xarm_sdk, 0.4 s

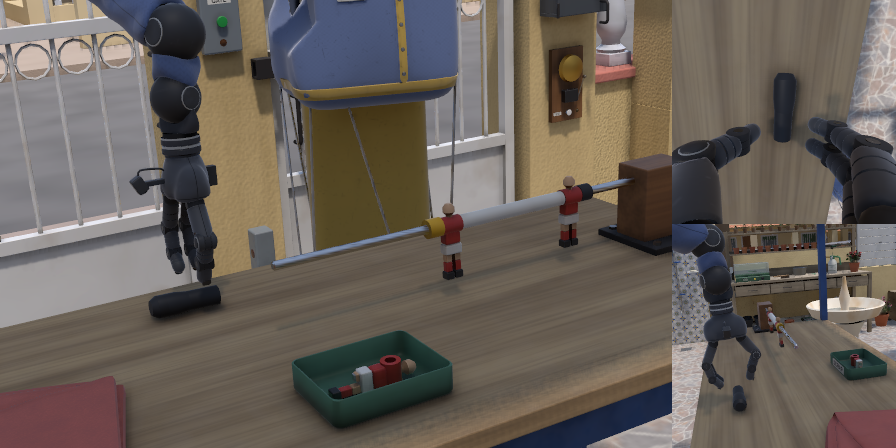R 849 -419 872, 7 0 -100, -94 -35 -6, 61, tips 0 -42 177, 15 41 178, -15 40 178. Camera 2247 -328 1378, -95 9 -31, 12 99 -7
arm.set_servo_cartesian([849.1, -419.0, 871.9, -176.4, -1.4, -69.7])
arm.set_gripper_position(338)
arm.move_thumb(0.0, -42.5, 176.6)
arm.move_index(15.2, 40.7, 178.2)
arm.move_middle(-15.2, 40.4, 177.8)

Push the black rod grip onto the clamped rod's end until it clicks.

arm.set_servo_cartesian([852.8, -419.7, 844.3, -176.3, -1.5, -69.7])
arm.set_gripper_position(279)
arm.move_thumb(0.0, -37.5, 176.6)
arm.move_index(15.2, 35.7, 178.2)
arm.move_middle(-15.2, 35.4, 177.8)
